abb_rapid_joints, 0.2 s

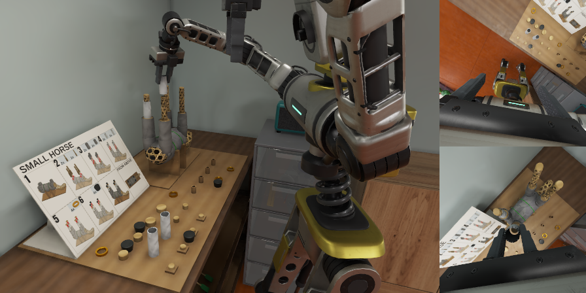R joints 123 64 -103 88 -98 101 71, 480 -449 423, 23 -30 -93, -79 -61 0, 29. L joints 154 22 -100 91 -30 104 -109, 274 56 582, 0 0 -100, 0 -100 0, 110. Torso joints 466. Base. Camera 333 674 648, -6 -92 -40, -100 5 3
T_ROB_R: MoveAbsJ [123.0,64.3,-103.0,88.1,-98.1,101.2,71.4], vmax, fine, tool0;
T_ROB_R: g_MoveTo 29.1;
T_ROB_L: MoveAbsJ [154.5,21.6,-100.3,90.8,-29.9,103.7,-108.8], vmax, fine, tool0;
T_ROB_L: g_MoveTo 110.0;
Set_torso [465.6];
Set_base [0.0,0.0,0.0];

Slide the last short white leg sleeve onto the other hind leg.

T_ROB_R: MoveAbsJ [122.8,64.4,-103.0,88.4,-98.2,101.0,71.7], vmax, fine, tool0;
T_ROB_R: g_MoveTo 26.5;
